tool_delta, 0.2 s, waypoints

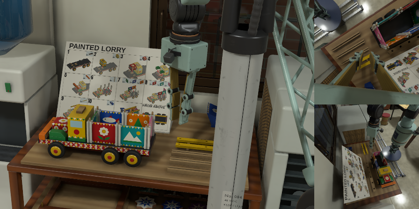R 94 598 1311, -1 100 0, -68 0 73, 27. Camera 756, 2 40 92, 100 -4 0

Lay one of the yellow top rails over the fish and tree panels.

R477494515500499518500
